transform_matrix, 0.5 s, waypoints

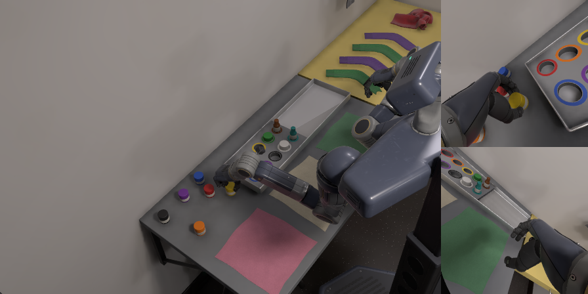R 475 -294 980, 0 0 -100, 92 40 0, 46, tips 15 16 124, 24 77 125, 7 77 125, -10 40 66, -22 39 59. L 500 350 853, 0 0 -100, -93 -36 0, 32, tips 15 -22 124, 24 -69 125, 6 -70 125, -10 -41 57, -21 -40 52. Base. Camera -513 774 2207, 64 -26 -72, -47 -87 -11
right matrix: -0.397 0.918 0.004 0.475 0.918 0.397 0.000 -0.294 -0.002 0.004 -1.000 0.980; gripper: 0.046; thumb: 0.015 0.016 0.124; index: 0.024 0.077 0.125; middle: 0.007 0.077 0.125; ring: -0.010 0.040 0.066; little: -0.022 0.039 0.059
left matrix: 0.364 -0.932 -0.003 0.500 -0.932 -0.364 -0.003 0.350 0.002 0.004 -1.000 0.853; gripper: 0.032; thumb: 0.015 -0.022 0.124; index: 0.024 -0.069 0.125; middle: 0.006 -0.070 0.125; ring: -0.010 -0.041 0.057; little: -0.021 -0.040 0.052
base: 0.000 0.000 0.000

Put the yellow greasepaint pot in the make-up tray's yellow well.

right matrix: -0.397 0.918 0.004 0.475 0.918 0.397 -0.001 -0.294 -0.003 0.003 -1.000 0.980; gripper: 0.047; little: -0.021 0.039 0.058
left matrix: 0.333 -0.943 -0.001 0.510 -0.943 -0.333 -0.003 0.333 0.002 0.002 -1.000 0.905; gripper: 0.017; thumb: 0.017 -0.038 0.121; index: 0.023 -0.061 0.123; middle: 0.006 -0.064 0.123; ring: -0.010 -0.042 0.056; little: -0.021 -0.041 0.051
